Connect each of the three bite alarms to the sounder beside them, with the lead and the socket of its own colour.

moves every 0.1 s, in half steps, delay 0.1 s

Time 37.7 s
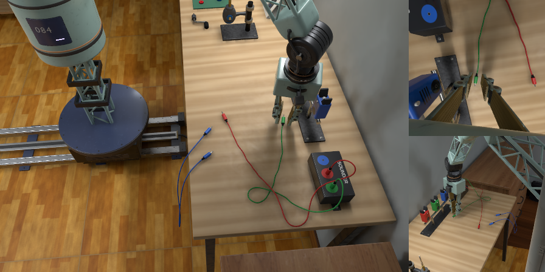C556 R561718417502599511402499522028e488550449

R501514502
R500508500
R500504500
hold
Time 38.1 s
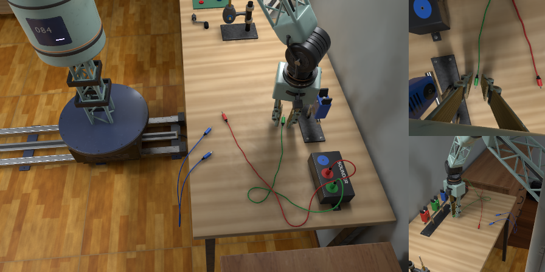C556 R562722417502599510403500522028e489553449

hold
R500502500500500500490
R500502500500500500490
R500502500500500500490
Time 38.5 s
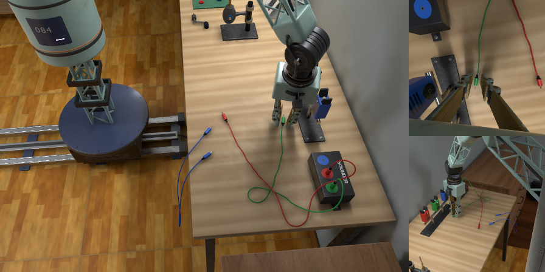C556 R562722417502599510403500522020e488552449

R500502500500500500483
hold
R500500500
hold
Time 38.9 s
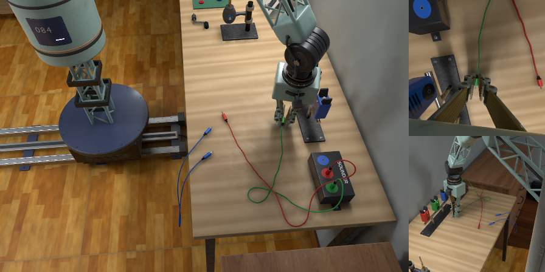C556 R561722417502599510403500522011e489553449

hold
R500490500
R499474498
R497456497500506500500
R496446500501516502500
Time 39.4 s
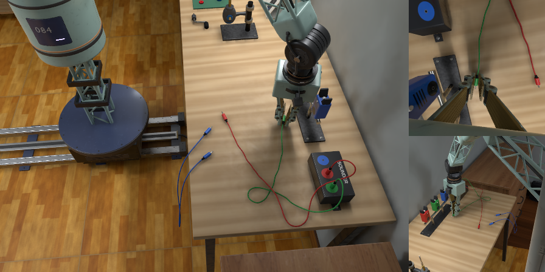C556 R561718417503599510403500523010e488551449

R495448504499524503500
R494460511499532503500
R493476514499536503500
R491482515499538503500
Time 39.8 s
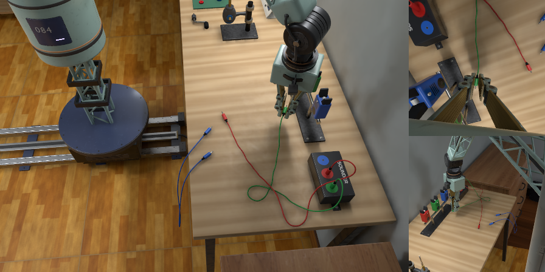C556 R560709419504600508409500542010e485541451

R493484514498538501500
R493482514498536501500
R493484514500536500500
R491484515501538502500
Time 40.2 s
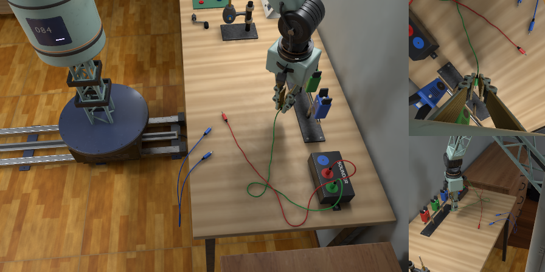C556 R558705422506600506425501566010e483535454

R492484517501538502500
R493486518500536500500
R491486519500536500500
R489484520500536500500
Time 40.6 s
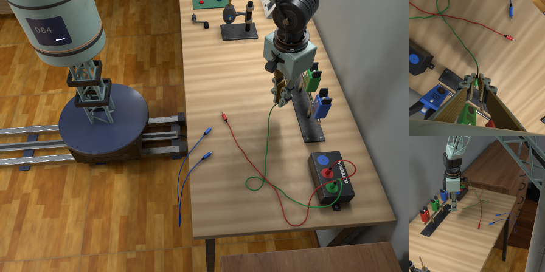C556 R557702425508600504447501584010e482529457

R489484524502536499500
R488484527502538499500
R485484530503536501500
R485488530503534501500
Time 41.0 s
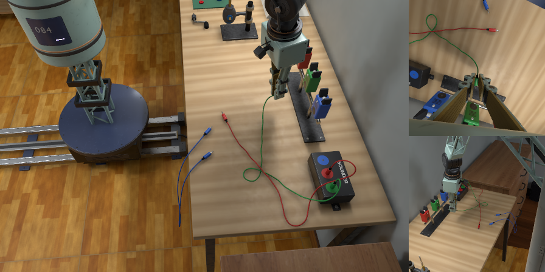C556 R554698431510599502473501596010e480523461

R487490525503528501500
R491492519503520501500
R494496511503510501500
R496498506501504502500
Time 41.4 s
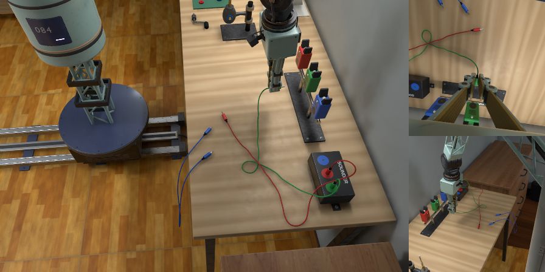C556 R551697436510599501491500600010e479518465

R498498501500502500500
R500500500
hold
hold
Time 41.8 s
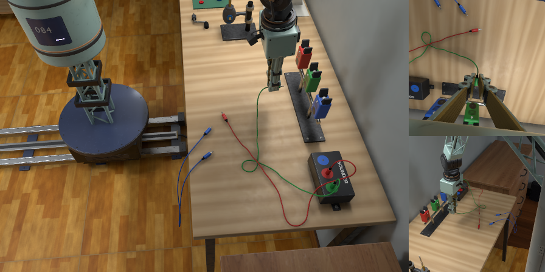C556 R551696436510599501492500600010e479518465

hold
hold
hold
R513500501
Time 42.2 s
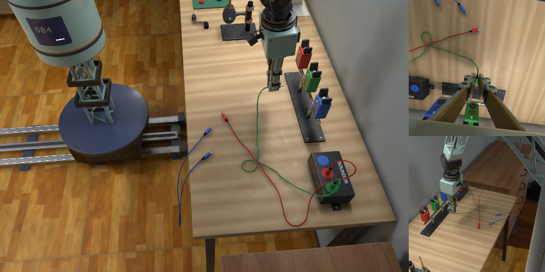C556 R551696436510599501492500600010e479518465

R529500503
R547500504
R561500504
R558500503
